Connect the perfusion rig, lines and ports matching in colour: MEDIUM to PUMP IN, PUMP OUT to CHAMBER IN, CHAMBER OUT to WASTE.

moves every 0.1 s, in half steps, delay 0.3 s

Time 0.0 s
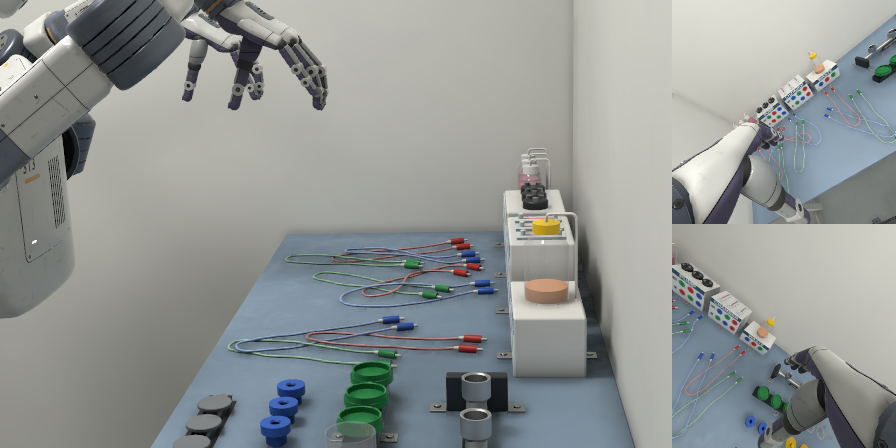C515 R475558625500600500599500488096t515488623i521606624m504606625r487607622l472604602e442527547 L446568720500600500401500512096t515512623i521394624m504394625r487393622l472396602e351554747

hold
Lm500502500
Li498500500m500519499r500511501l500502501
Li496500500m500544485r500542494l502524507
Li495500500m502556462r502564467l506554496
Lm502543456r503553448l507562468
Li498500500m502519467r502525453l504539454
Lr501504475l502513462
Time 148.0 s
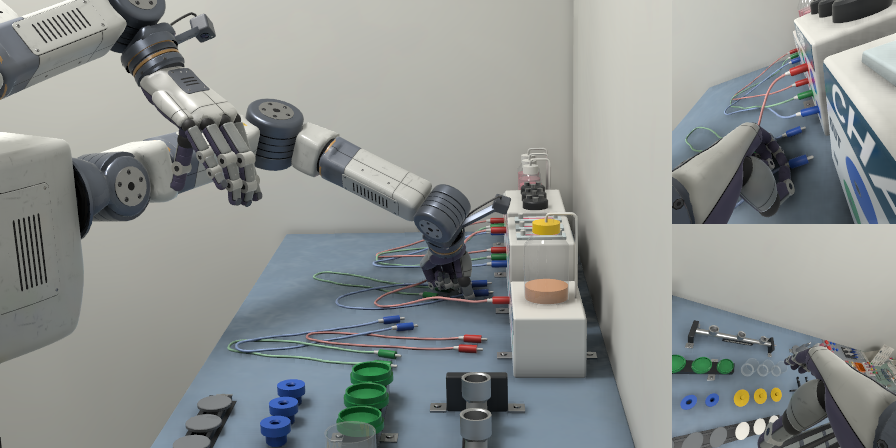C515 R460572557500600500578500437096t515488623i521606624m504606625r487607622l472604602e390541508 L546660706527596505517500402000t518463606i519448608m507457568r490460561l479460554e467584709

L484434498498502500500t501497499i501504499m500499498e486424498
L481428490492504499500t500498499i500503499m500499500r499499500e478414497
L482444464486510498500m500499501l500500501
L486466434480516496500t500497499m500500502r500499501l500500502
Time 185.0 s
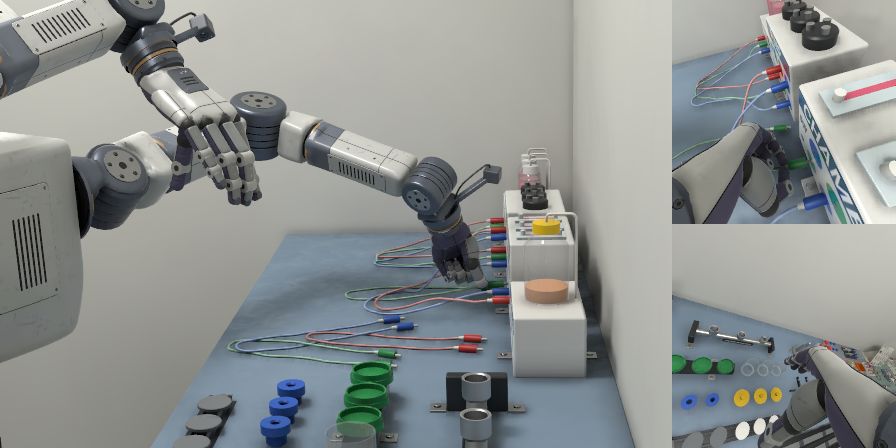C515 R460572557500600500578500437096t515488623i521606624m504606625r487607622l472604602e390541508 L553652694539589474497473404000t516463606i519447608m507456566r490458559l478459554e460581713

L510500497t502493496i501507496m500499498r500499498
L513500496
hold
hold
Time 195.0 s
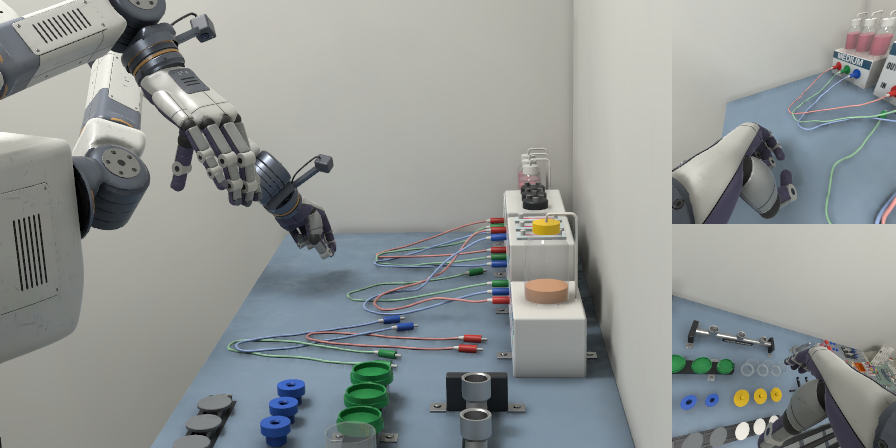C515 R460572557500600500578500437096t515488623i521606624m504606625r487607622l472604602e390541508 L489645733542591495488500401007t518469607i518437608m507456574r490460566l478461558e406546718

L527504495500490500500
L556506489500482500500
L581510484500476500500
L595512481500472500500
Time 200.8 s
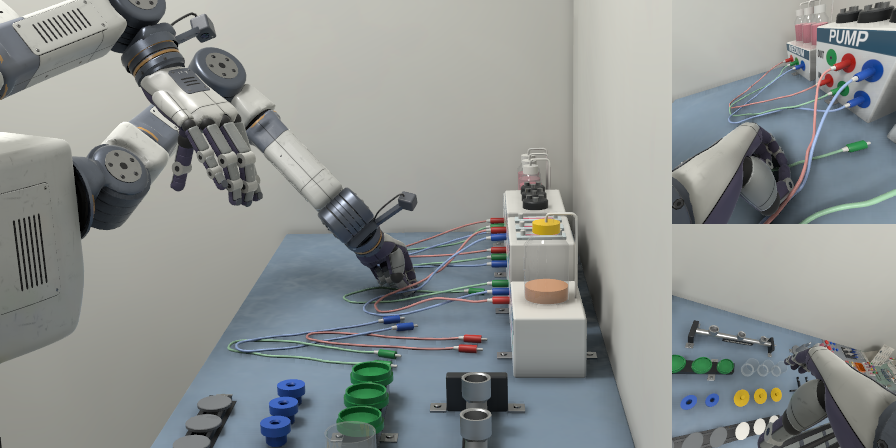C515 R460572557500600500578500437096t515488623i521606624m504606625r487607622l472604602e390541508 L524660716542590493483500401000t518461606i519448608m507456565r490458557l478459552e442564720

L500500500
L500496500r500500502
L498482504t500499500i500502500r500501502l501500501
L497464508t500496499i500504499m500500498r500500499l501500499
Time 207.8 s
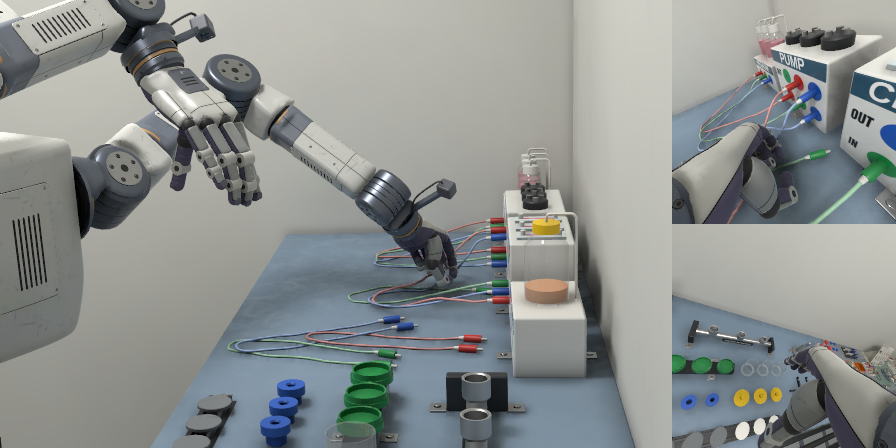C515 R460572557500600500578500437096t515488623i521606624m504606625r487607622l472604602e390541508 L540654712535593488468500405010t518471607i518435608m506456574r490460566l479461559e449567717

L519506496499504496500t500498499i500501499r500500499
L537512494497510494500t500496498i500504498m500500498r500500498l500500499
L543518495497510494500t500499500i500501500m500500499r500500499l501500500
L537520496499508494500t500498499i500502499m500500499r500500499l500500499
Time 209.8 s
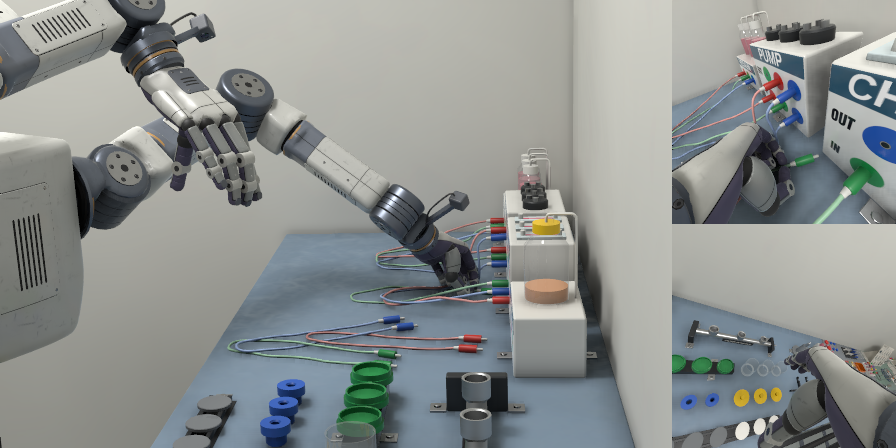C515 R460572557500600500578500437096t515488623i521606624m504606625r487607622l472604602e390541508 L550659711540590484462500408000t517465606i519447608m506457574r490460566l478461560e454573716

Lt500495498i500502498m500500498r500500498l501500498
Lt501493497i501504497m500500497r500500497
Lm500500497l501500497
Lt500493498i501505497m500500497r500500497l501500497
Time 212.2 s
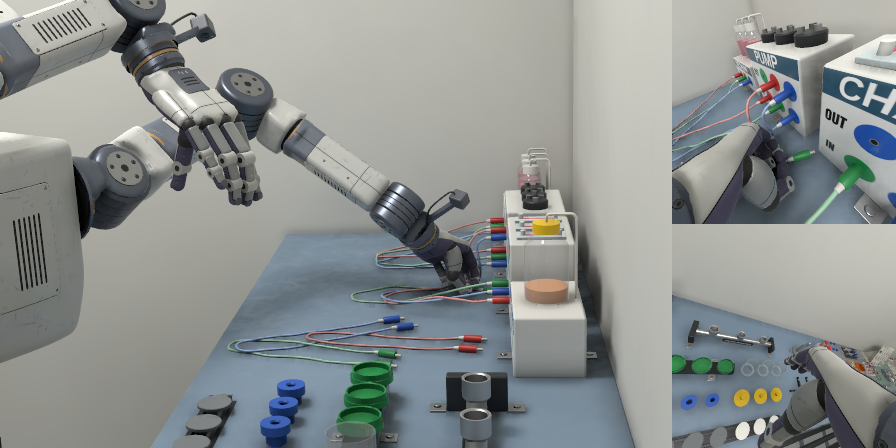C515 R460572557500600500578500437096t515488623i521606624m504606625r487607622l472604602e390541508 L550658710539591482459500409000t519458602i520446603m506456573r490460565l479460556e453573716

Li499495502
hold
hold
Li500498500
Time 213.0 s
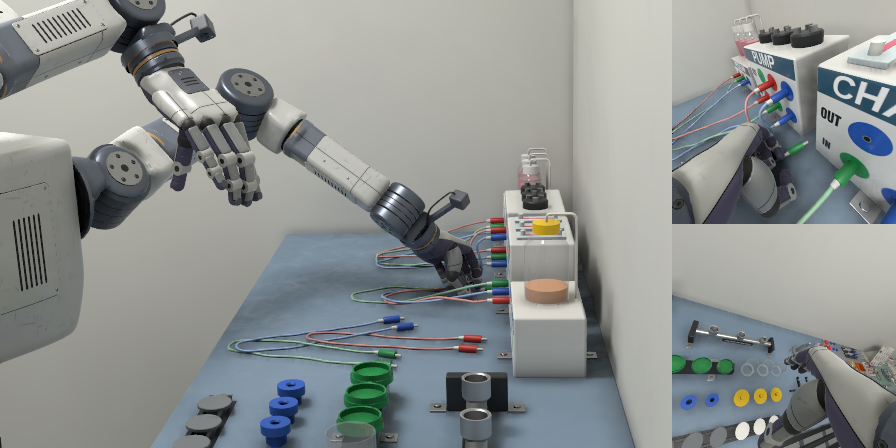C515 R460572557500600500578500437096t515488623i521606624m504606625r487607622l472604602e390541508 L550658709539590482459500409007t518468606i518436609m506456574r490460566l478460559e453573716

L514498516503472508500
L509498511503484504500i500498499
hold
hold
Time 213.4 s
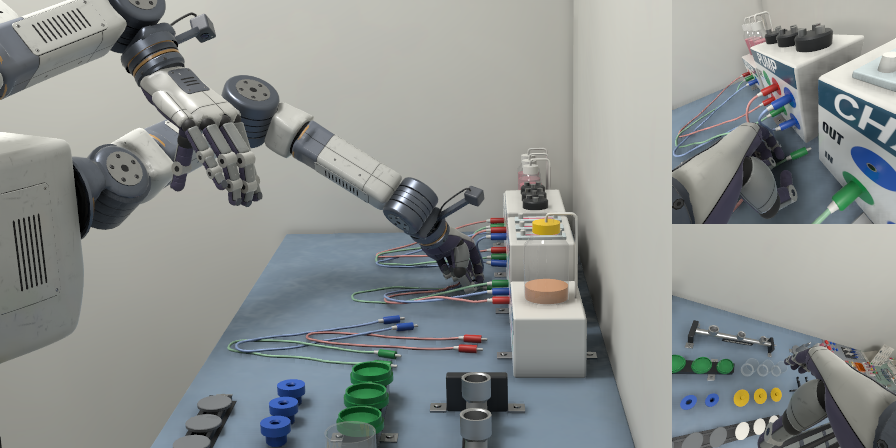C515 R460572557500600500578500437096t515488623i521606624m504606625r487607622l472604602e390541508 L552657711536593489472499404008t518469606i518436609m506456574r490460566l478460559e456575715

L501498508
Li499497501
hold
hold
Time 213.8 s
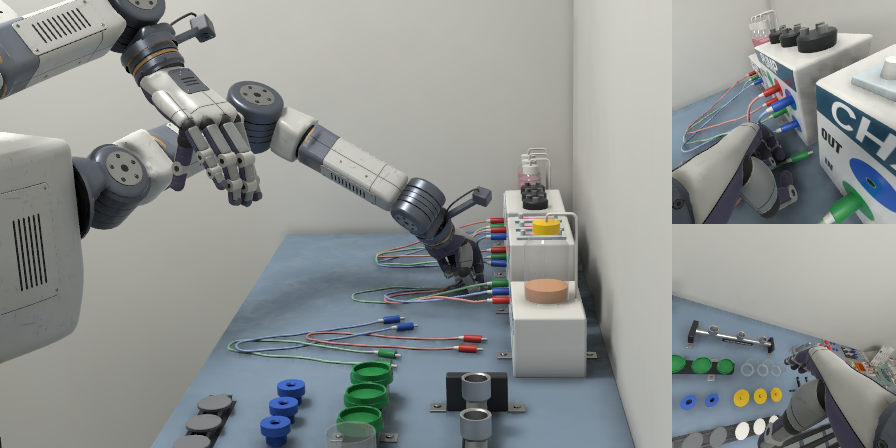C515 R460572557500600500578500437096t515488623i521606624m504606625r487607622l472604602e390541508 L553657712536593491476500403008t518469606i518437607m506456574r490460566l478460559e458578714

Li499497501
hold
hold
hold
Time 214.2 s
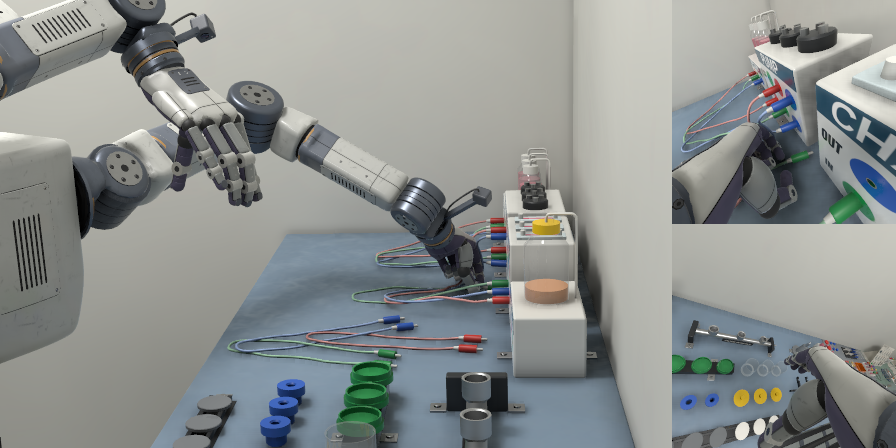C515 R460572557500600500578500437096t515488623i521606624m504606625r487607622l472604602e390541508 L553657712536593492476500403008t518469606i518437608m506456574r490460566l478460559e458578714

L507500511500498502500t500498499i500501499
L510504515500496502500t500493498i501506497m500500498r500500498l501500499
L510508513t500497499i500503499m500500499r500500499l501500500
L511512511498498500500t500500501i500498501m499500500r500500501
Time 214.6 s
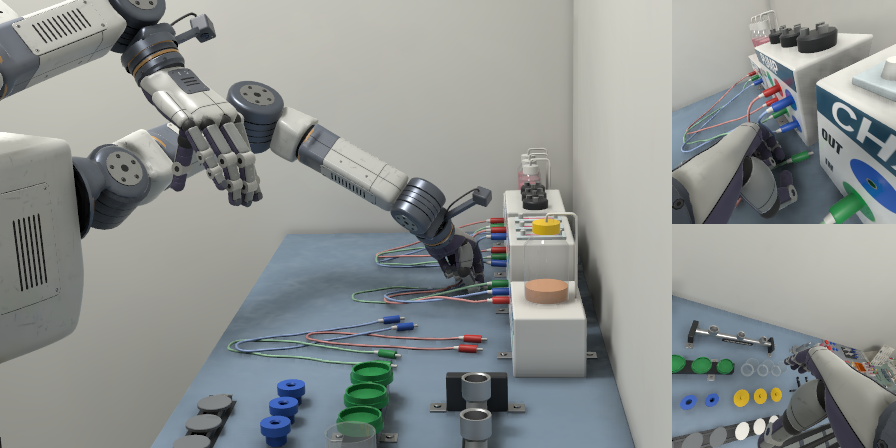C515 R460572557500600500578500437096t515488623i521606624m504606625r487607622l472604602e390541508 L553657712535593492476500403008t518469606i518437608m506456574r490460566l478460559e458578714

Li499494503m500500501r500500501
Lt500502501i499493503m500500501
Li499493502
Li499493502
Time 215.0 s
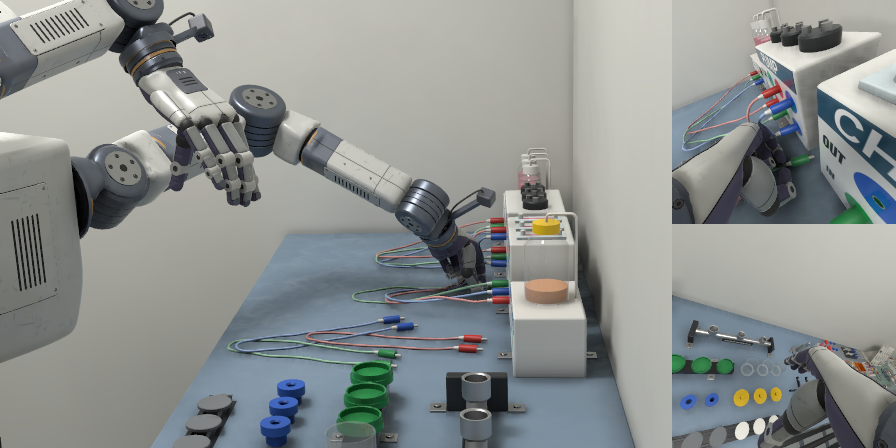C515 R460572557500600500578500437096t515488623i521606624m504606625r487607622l472604602e390541508 L554658713536593493479501402002t518466606i519443606m506456573r490460566l479460559e459580714

hold
L505506507i499494501
L509510507498502504500
L511514509t500495500i500503500
L509512507498502504500i501505500
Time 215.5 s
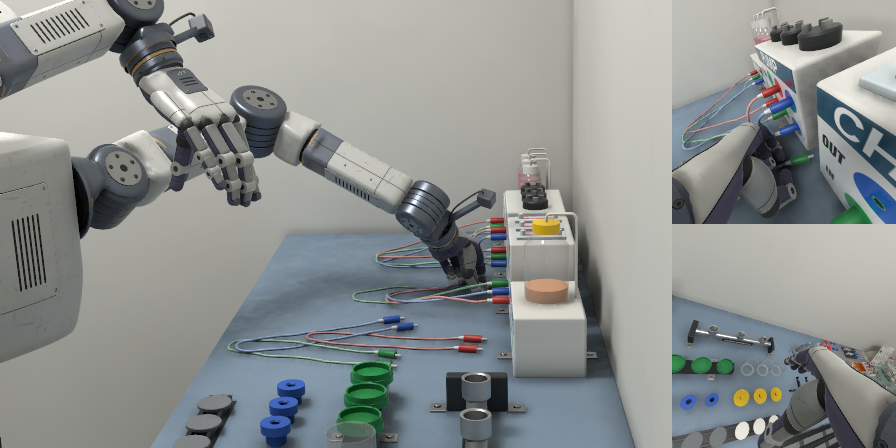C515 R460572557500600500578500437096t515488623i521606624m504606625r487607622l472604602e390541508 L554659713536593493479501402005t518468606i518438608m506456574r490460566l479460559e459580714

L507510505i501505500
Li501505500
Li501505500
Li501505500
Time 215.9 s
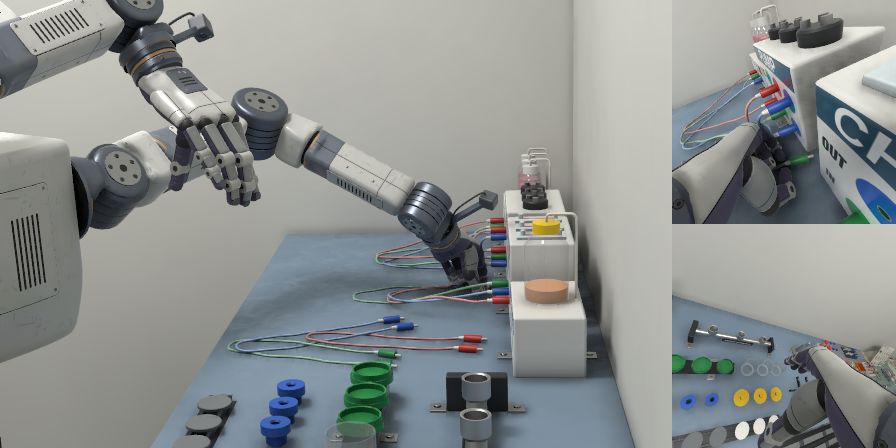C515 R460572557500600500578500437096t515488623i521606624m504606625r487607622l472604602e390541508 L555660714536593493479501402001t518464606i518441608m506456574r490460566l479460559e460581713

Lt500499500i501505499
Lt500502500i501505499
Lt500499499i500502499
Lt500496498i500504498m500500498r500500498l500500499
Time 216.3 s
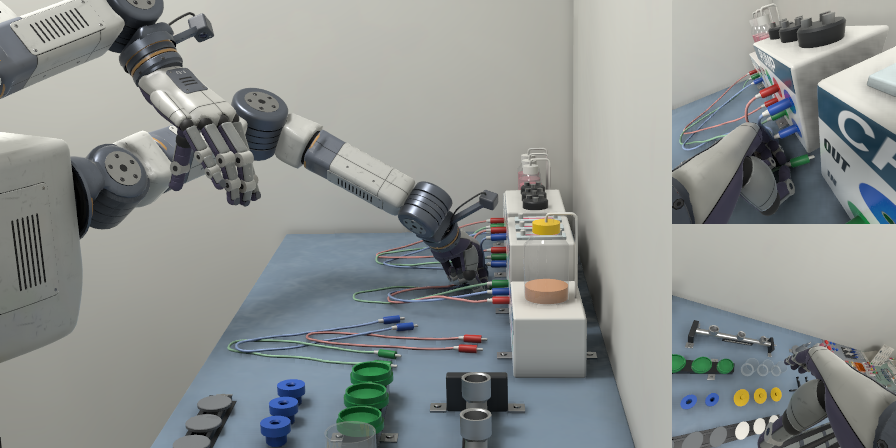C515 R460572557500600500578500437096t515488623i521606624m504606625r487607622l472604602e390541508 L555660715536593493479500402000t518463606i519446608m506456574r490460566l479460559e460581713

Lm500500497r500500497l500500497
Lm500500497
Lm500500497r500500497
Lm500500497l500499498
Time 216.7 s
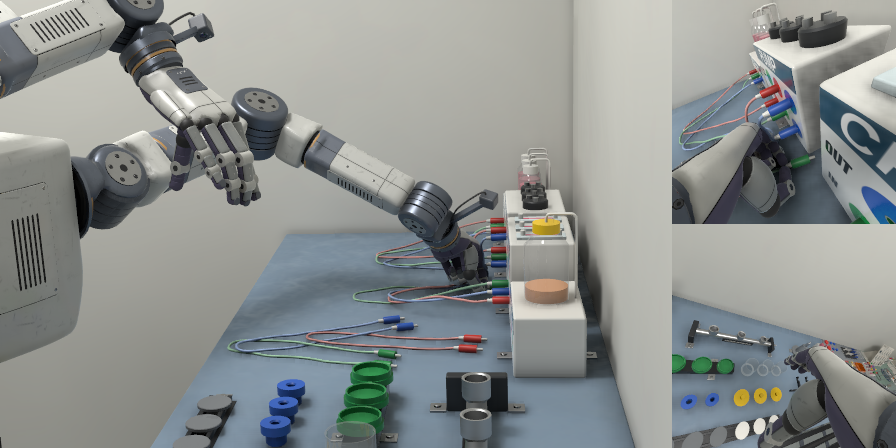C515 R460572557500600500578500437096t515488623i521606624m504606625r487607622l472604602e390541508 L555660715535593492479500402000t518464606i519448608m506456574r490460566l479460559e460581713

Lm500500497r500499498
L504506497
L495496495r499499498
L483486494m500500499
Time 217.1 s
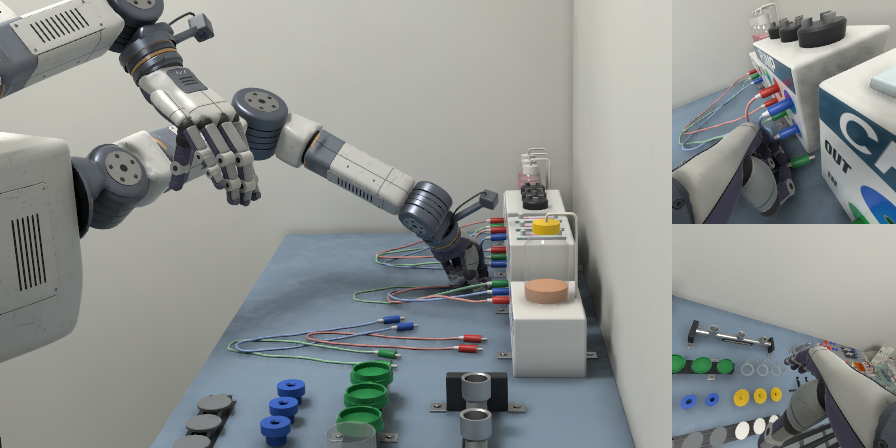C515 R460572557500600500578500437096t515488623i521606624m504606625r487607622l472604602e390541508 L555660715535593492479500402000t518463606i519448608m507456569r490460562l479460555e460581713

L469472492
L461456493t500496498
L464432498l500500499
L476412499m500500499r500499499
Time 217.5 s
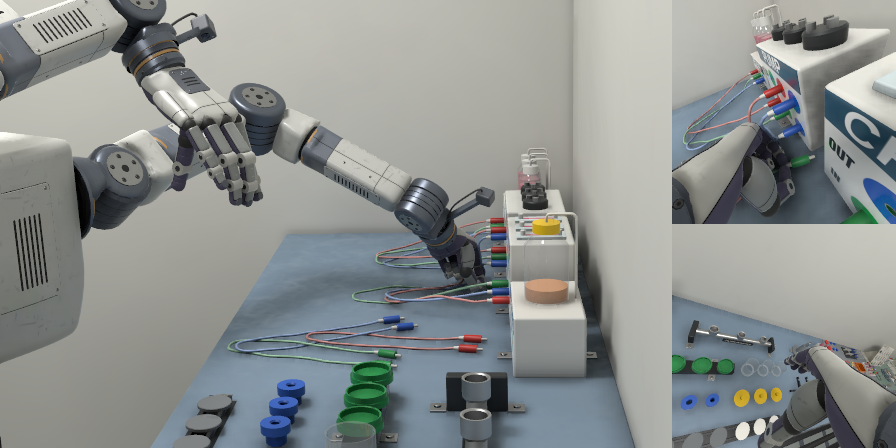C515 R460573557500600500578500437096t515488623i521606624m504606625r487607622l472604602e390541508 L553658714535593492478500402000t518463606i519448608m507456568r490459560l478459555e458579714

L486404500
L487404504498500502500t500497499i501503498
L491410523494496503500
L496420548487492504500
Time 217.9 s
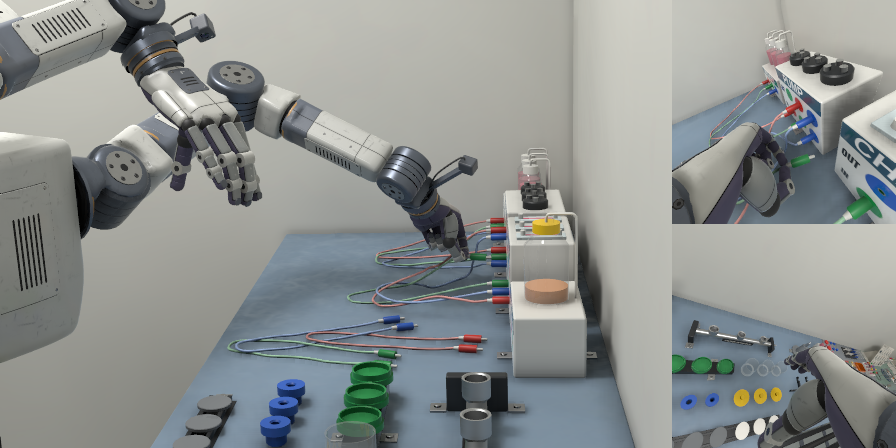C515 R460572557500600500578500437096t515488623i521606624m504606625r487607622l472604602e390541508 L546642713535593492478500402000t518463606i519448608m507456567r490459559l478459554e451569717

L503446575481488506500
L509468594479486505500
L512480602479484505500
L514490598479484505500
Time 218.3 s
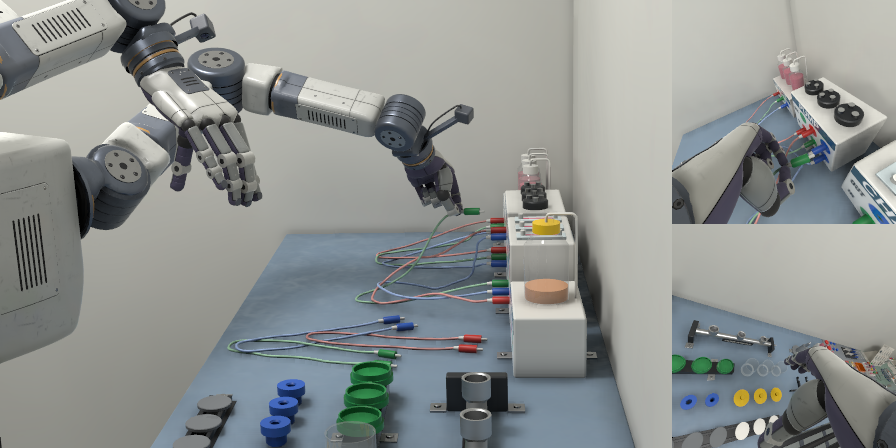C515 R460572557500600500578500437096t515488623i521606624m504606625r487607622l472604602e390541508 L544624720533593487482493402000t518463606i520448608m507456566r490458559l478459554e444563718

L509524576481488506500
L506562549487492504500
L509582523496494501500
L515582506
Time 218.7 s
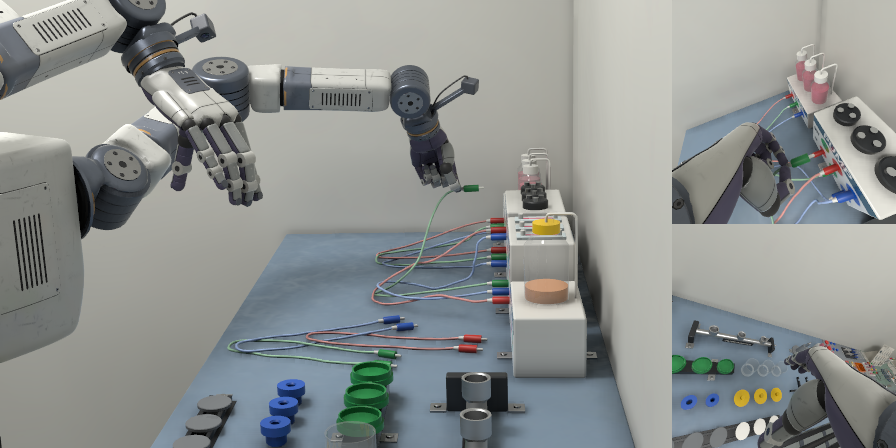C515 R460572557500600500578500437096t515488623i521606624m504606625r487607622l472604602e390541508 L546621740531592475494476403000t518463606i520448608m507456566r490458559l478459554e446567719

L523560497t500496498
L529532495500500500500
L521512496t500497499
L508504499
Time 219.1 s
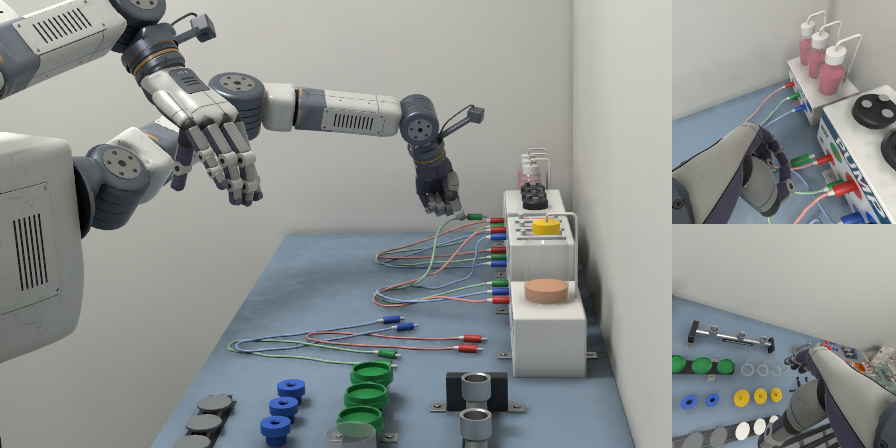C515 R460572557500600500578500437096t515488623i521606624m504606625r487607622l472604602e390541508 L549637744531591473497472404000t518463606i520448608m507456566r490458559l478459554e451574718

hold
hold
hold
hold
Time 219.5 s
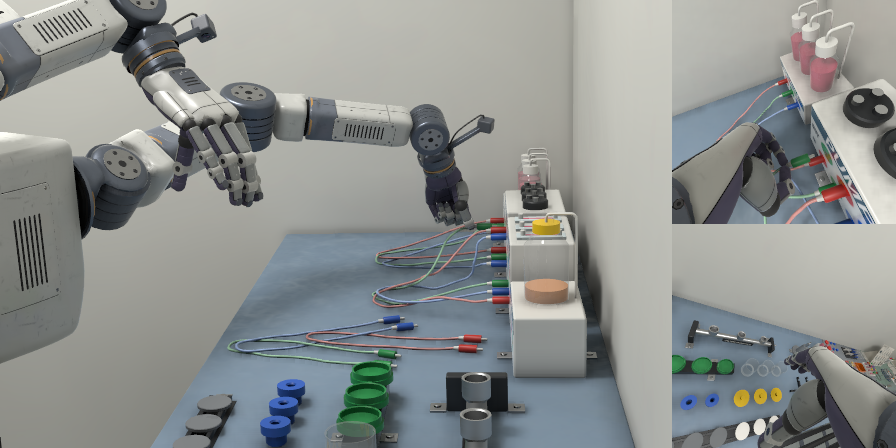C515 R460573557500600500578500437096t515488623i521606624m504606625r487607622l472604602e390541508 L552640744531591472497472404000t518463606i520448608m507456566r490458559l478459554e455578716

hold
hold
L499494496500502502500
L499488494502504502500
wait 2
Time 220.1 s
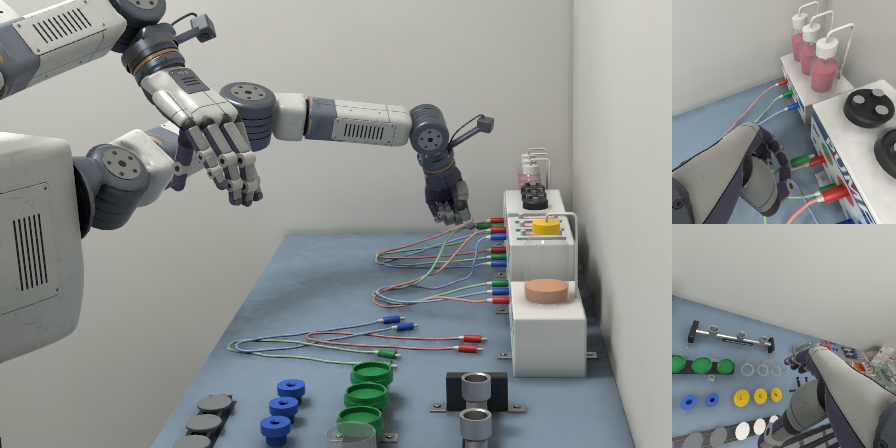C515 R460572557500600500578500437096t515488623i521606624m504606625r487607622l472604602e390541508 L552640744531591473497472404000t518463606i520448608m507456566r490458559l478459554e455578716

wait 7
L502502498
L502502498500500502500
hold
hold
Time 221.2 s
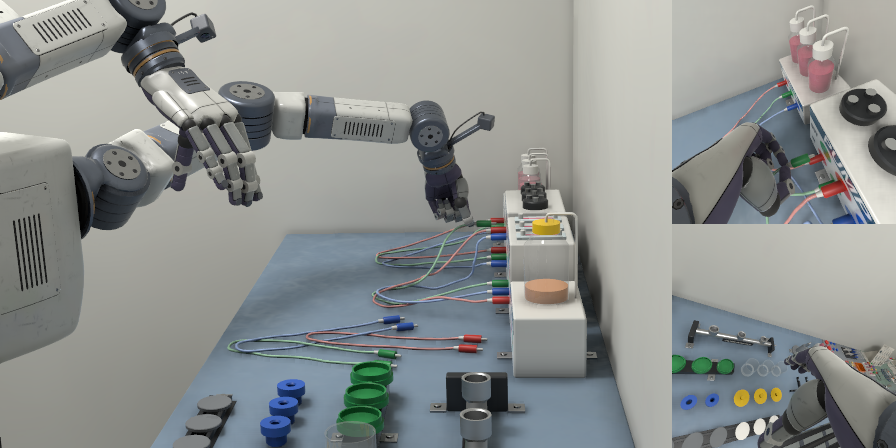C515 R460572557500600500578500437096t515488623i521606624m504606625r487607622l472604602e390541508 L552638743529592473496473404000t518463606i520448608m507456566r490458559l478459554e455577716

L508498499
L516498500
L516500498
L512502497
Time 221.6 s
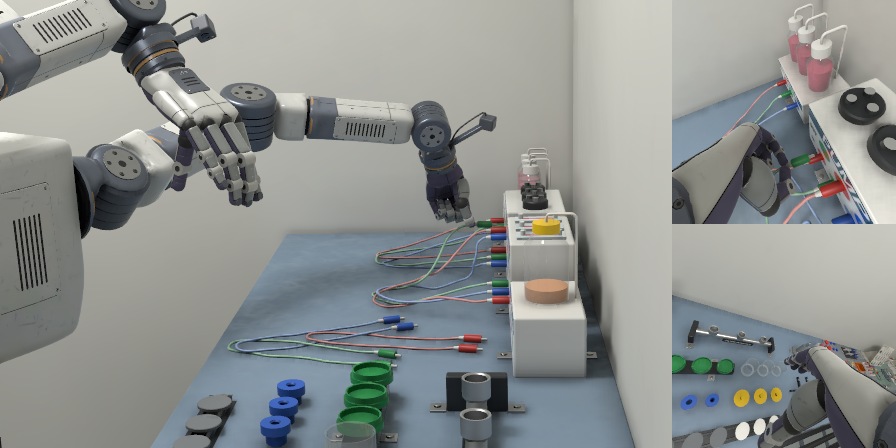C515 R460572557500600500578500437096t515488623i521606624m504606625r487607622l472604602e390541508 L552639743529592473496473404000t518463606i520448608m507456566r490458559l478459554e456578716

L518500498
L522498499
L519500496
Lt501496498
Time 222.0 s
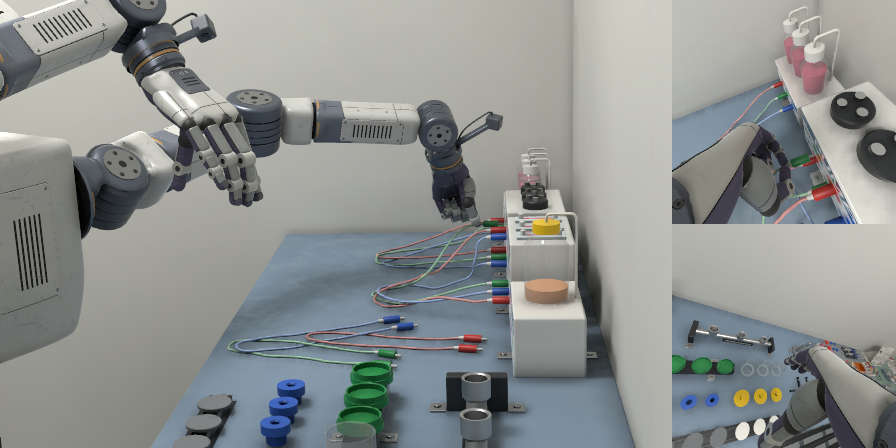C515 R460573557500600500578500437096t515488623i521606624m504606625r487607622l472604602e390541508 L555639742528592473496473404000t518463606i520448608m507456566r490458559l478459554e459581714

Lt501495498i500504498m500500499r500500499
Li501505497m500499498r500499498l501500499
Lt502494497i501506497l500499498
L509500493t502493496m500499498r500499498
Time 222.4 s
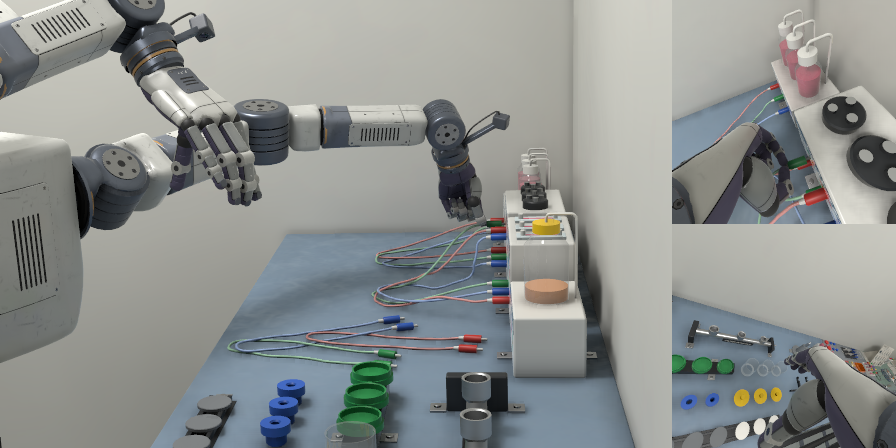C515 R460572557500600500578500437096t515488623i521606624m504606625r487607622l472604602e390541508 L558638743528592473496473404000t517463606i520448608m507456566r490458559l478459554e462584712

L513500490i501507496m500500498
L520502486l500500499
L526506485r500500499
L528508485
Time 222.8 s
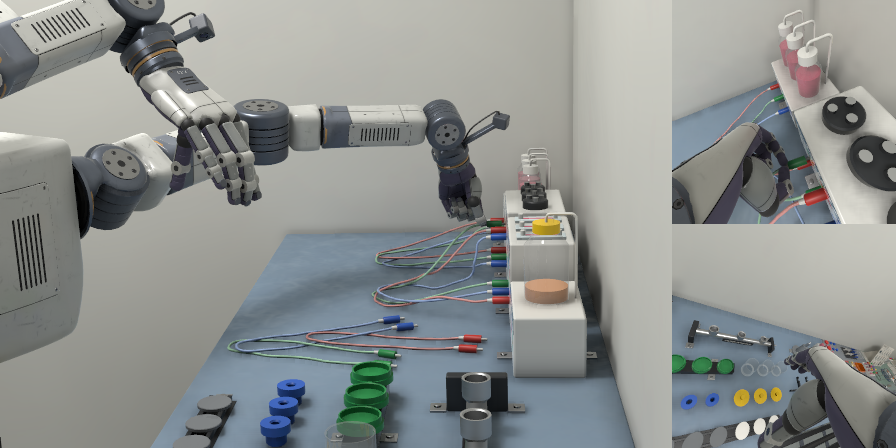C515 R460572557500600500578500437096t515488623i521606624m504606625r487607622l472604602e390541508 L558638743528592473496473404000t516463606i519448608m507455564r490457557l478458552e462584712

L528510483498502498500
L524508485
L520506484
L515506490
